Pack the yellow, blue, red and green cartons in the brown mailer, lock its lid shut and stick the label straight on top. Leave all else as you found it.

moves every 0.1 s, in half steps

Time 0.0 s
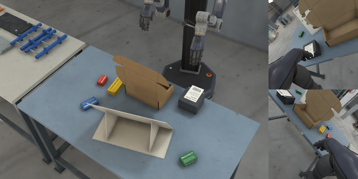C547 R507810683500600500468500405096t515488623i521606624m504606625r487607622l472604602e534825739 L572813598500600500532500595096t515512623i521394624m504394625r487393622l472396602e615810672

R502498501 L502498501
R502494501e498494499 L502492501
R502480501e500480500 L500480503e500480500
R500464503e500464500 L500464503e500466500
R502458504e502458501 L500458503e500458500
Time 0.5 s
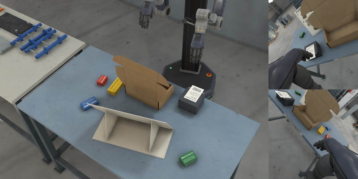C547 R507804683500600500468500405096t515488623i521606624m504606625r487607622l472604602e534820738 L572807598500600500532500595096t515512623i521394624m504394625r487393622l472396602e615806672

R502462504e502460504 L503460503e500460500
R502474501e500474503 L503474503e500474500
L502490501
hold
hold
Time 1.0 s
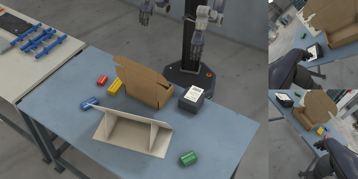C547 R507800683500600500468500405096t515488623i521606624m504606625r487607622l472604602e534815739 L572803598500600500532500595096t515512623i521394624m504394625r487393622l472396602e615800672

hold
hold
L546502505
L591506508500502500500
L610510508500504500500
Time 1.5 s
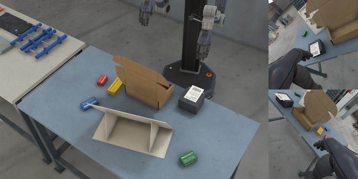C547 R507800683500600500468500405096t515488623i521606624m504606625r487607622l472604602e534815739 L584804599500600500533500594096t515512623i521394624m504394625r487393622l472396602e619803674

L608510506
L607510508500502500500
L604508508500502500500
L603508510500502500500
L604508508500504500500
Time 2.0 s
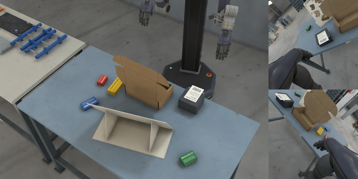C547 R507800683500600500468500405096t515488623i521606624m504606625r487607622l472604602e534815739 L613807600500600500535501594096t515512623i521394624m504394625r487393622l472396602e629807679

L605508507
L604508508501502498500
L604510508501502498500
L604510508500502500500
L604508508500502500500
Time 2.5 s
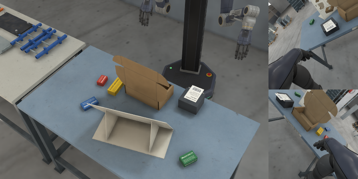C547 R507800682500600500468500405096t515488623i521606624m504606625r487607622l472604602e534815739 L642810601500600500538500593096t515512623i521394624m504394625r487393622l472396602e636808680

L597506507500502500500
L559504506
L519500503
L500498503
hold
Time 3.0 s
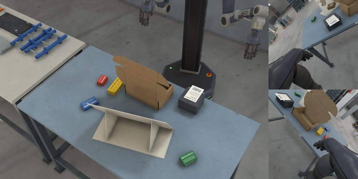C547 R507800682500600500468500405096t515488623i521606624m504606625r487607622l472604602e534815739 L652811602499600500538500592096t515512623i521394624m504394625r487393622l472396602e640807678

hold
hold
hold
L499498504
hold
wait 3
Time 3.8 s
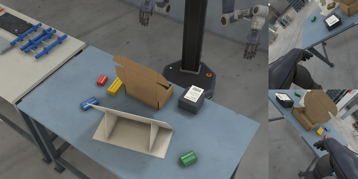C547 R507800682500600500468500405096t515488623i521606624m504606625r487607622l472604602e534815739 L652810602500600500538500592096t515512623i521394624m504394625r487393622l472396602e640807679

B504500499
B510500496
B517500493
B524500490
B530499487
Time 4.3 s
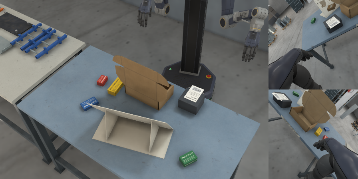C547 R504800678500600500466500406096t515488623i521606624m504606625r487607622l472604602e532815733 L647810595499600500540501592096t515512623i521394624m504394625r487393622l472396602e637807671

B536499485
B542499483
B547499481
B550499480
B554498478
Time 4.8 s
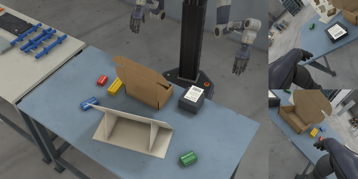C547 R491800662500600500460500408096t515488623i521606624m504606625r487607622l472604602e522815715 L628810569500600500546500589096t515512623i521394624m504394625r487393622l472396602e623807646

B557498477
B558498476
B559498476
B559498476
B559499476
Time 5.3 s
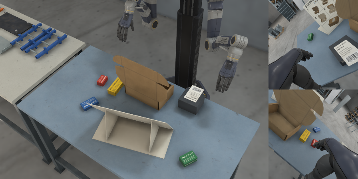C547 R471800641500600500452500412096t515488623i521606624m504606625r487607622l472604602e508815692 L600811537500600500554500584096t515512623i521394624m504394625r487393622l472396602e602807614

B557499476
B555499477
B551498479
B548499481
B543499483
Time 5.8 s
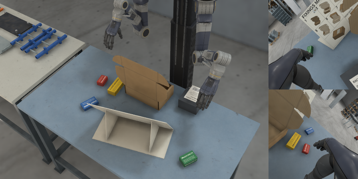C547 R452800624500600500444500417096t515488623i521606624m504606625r487607622l472604602e493815672 L571811509500600500561500579096t515512623i521394624m504394625r487393622l472396602e580807586

B538499484
B531499487
B525500490
B519500492
B512500495
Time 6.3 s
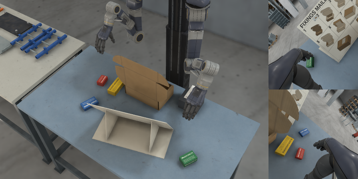C547 R441800616500600500441500420096t515488623i521606624m504606625r487607622l472604602e484815661 L555811495500600500565500576096t515512623i521394624m504394625r487393622l472396602e567807572

B505500498
hold
hold
hold
hold
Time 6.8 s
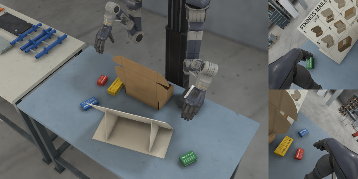C547 R440800616500600500440500420096t515488623i521606624m504606625r487607622l472604602e483815661 L554810495499600500565500576096t515512623i521394624m504394625r487393622l472396602e566807571

hold
hold
hold
hold
R486516470502484501500t500507501i500493501m500493500r500493500l500495503
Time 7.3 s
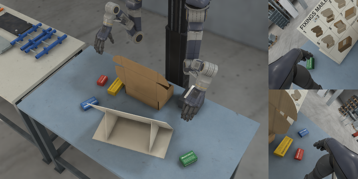C547 R440800615500600500440500420096t515488623i521606624m504606625r487607622l472604602e483815661 L553810494500600500565500576096t515512623i521394624m504394625r487393622l472396602e565807570

R470532437502470504500t500511501i500488501m500488500r500488500l500491505
R465540422502464504500t500508501i500493501m500488500r500489500
R464542419500464506500t500505500i500496500m500495500r500495500l501496502
R464542419499464507500t500504501i500498500r500498500l501498501
R466540420499464507500t500513501i500493500m500498500
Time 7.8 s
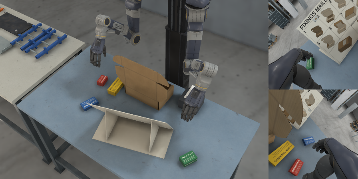C547 R431811595496600502469500405081t515499624i521595626m504594625r488595622l472596607e478814655 L553811494500600500565500576096t515512623i521394624m504394625r487393622l472396602e565807570

R466540420499464507500t500503500i499500500m500499500
R464540419499462507500t500509500i500497501m500496500
R463538418499462507500t500494499i500502500m500501500
R463536420498464509500m500501500
R465536425496464507500
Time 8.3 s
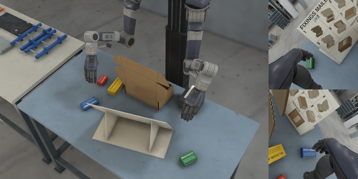C547 R420822572489599500503501400075t515503625i521593626m504593625r488594622l473595607e468809644 L553811494500600500565500576096t515512623i521394624m504394625r487393622l472396602e566807571

R465534430496464507500
R466534436496464507500 L500498503
R469534441496464507500
R474536451496464507500
R479538460495464506500
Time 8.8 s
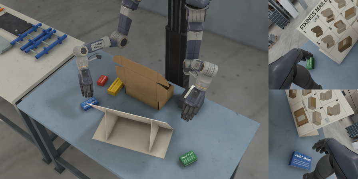C547 R412832554485599494537500407078t515500624i521593626m504594625r488594622l473595607e457801634 L553811494500600500565500576096t515512623i521394624m504394625r487393622l472396602e566807571

R485544474495464506500
R491544487495466506500
R495528496497480503500
R499508502499494502500
hold
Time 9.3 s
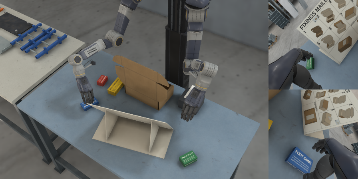C547 R409841550483598488557500418078t515500624i521593626m504594625r488594622l473595607e452796630 L553810494500600500565500576096t515512623i521394624m504394625r487393622l472396602e566807571

hold
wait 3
R502498504
hold
hold
hold
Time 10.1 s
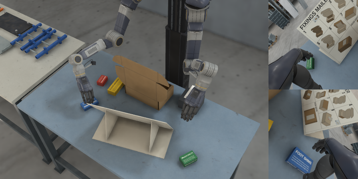C547 R409841550483598488557500418078t515500624i521593626m504594625r488594622l473595607e452796631 L553810494500600500565500576096t515512623i521394624m504394625r487393622l472396602e566807571

R502516501500496500500
R503536500500494500500
R503546500500494500500
R502544501500492500500
R502542501499492502500
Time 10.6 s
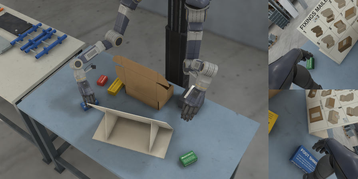C547 R410850550484598488561500421078t515500624i521593626m504594625r488594622l473595607e451795630 L553810494500600500565500576096t515512623i521394624m504394625r487393622l472396602e566807571

R502538501499494502500
R503524503
hold
hold
R502500501t500505500i500497500m500496500r500496500l500496501
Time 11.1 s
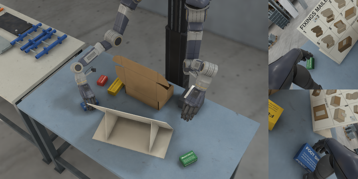C547 R410855550484598487563500423078t515500624i521593626m504594625r488594622l473595607e451794629 L553810494500600500565500576096t515512623i521394624m504394625r487393622l472396602e566807571

Ri500496500m500495500r500495500l500496502
Rt500505500m500495500r500495500
Rt500505500i500496500m500495500r500495500l500492501
Rt500505500i500495500m500495500r500495500l500493501
Rt500505500m500495500r500495500
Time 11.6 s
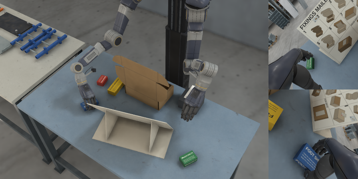C547 R410855549484598487563500423064t515508624i521589625m504586625r488586622l473584609e451794629 L553811494500600500565500576096t515512623i521394624m504394625r487393622l472396602e566807571

Rt500505500i500495500m500495500r500495500l500496500
Rt500499500i500495500m500495500r500495500
Rt500499500i500495500m500495500r500495500l500496500
Ri501495500m500495500r500495500l500497500
Ri501495500m500495500r500495500l500496500
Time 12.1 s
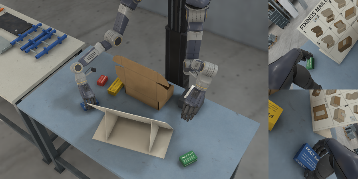C547 R410855549484598487563500423058t515508624i521585625m504578625r488578622l473579609e451794629 L553810494500600500565500576096t515512623i521394624m504394625r487393622l472396602e565807571

Ri501495500m500495500r500495500
Ri500495500m500498500r500495500l500496500
Ri500495500m500500499r500495500l500496500
Ri500495500r500499500
Ri500495500l500496500
Ri500495500r500501500l500496500
Ri500495500m500501500l500496500
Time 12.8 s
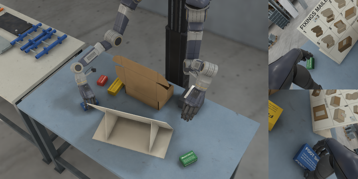C547 R410855549484598487563500423055t515508624i521579625m504577625r488575622l473571609e451794629 L553810494500600500565500576096t515512623i521394624m504394625r487393622l472396602e566807571

Ri500495500l500495500
R499496504t500503500i500499500r500499500l500502500
R499468504t500515499i500494499m500497500r500498499l500506500
R500434503t501528496i500488498m500494499r500496499
R502418501t502535493i500482497m500491499r500495499
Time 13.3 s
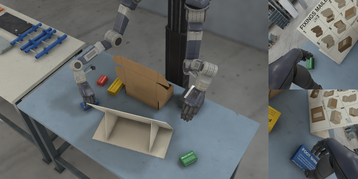C547 R409848550484598487563500423040t515519624i521573625m504575625r488573621l472574610e451795630 L553811494500600500565500576096t515512623i521394624m504394625r487393622l472396602e565807571

R503426503t502529492i500483497m500489498l500496500
R502454501t502519494i500486497m500488498r500497500l500492500
Rt498488506i500503503m500498502r500496501l500496500
R500498503t498485507i500505503m500499502l500495500
Rt498488506i500503503m500499502r500496500l500494500
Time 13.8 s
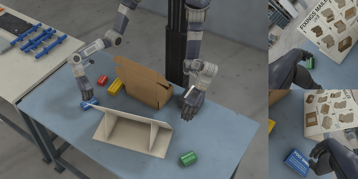C547 R410838550484598487563500423013t516536623i521562625m504565625r488567622l472568610e451795629 L553811494500600500565500576096t515512623i521394624m504394625r487393622l472396602e566807571

Rt499499502i500497501m500496501r500495500
Rt500503501i500496500m500495500r500495500l500494500
Rt500504500i500494500m500495500r500495500l500494500
Rt500505500i500494500m500494500r500495500l500494500
Rt500505500i500495500m500495500r500495500l501493500
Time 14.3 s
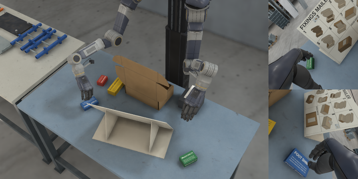C547 R410838550484598487563500423006t515536624i521556626m504558625r488560622l472558610e451795629 L553810494500600500565500576096t515512623i521394624m504394625r487393622l472396602e566807571

Rt500502500i500495500m500497500r500497500l500496500
Rt500489500i500512500m500510500r500508500l500509499
Rt500480500i500518500m500515500r500515500l499520500
Rt500474500i500530500m500526500r500521500l500526500
Rt500472500i500529500m500527500r500523500l500528499
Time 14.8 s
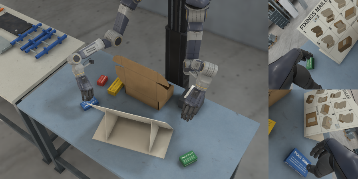C547 R410838550484598487563500423034t515521625i521571626m504570626r487571622l471573610e451795629 L553810494500600500565500576096t515512623i521394624m504394625r487393622l472396602e566807571

Rt500479499i500522499m500519500r500518501l501521497
Rm500513500r500515500
hold
Rt500498500l500503499
hold
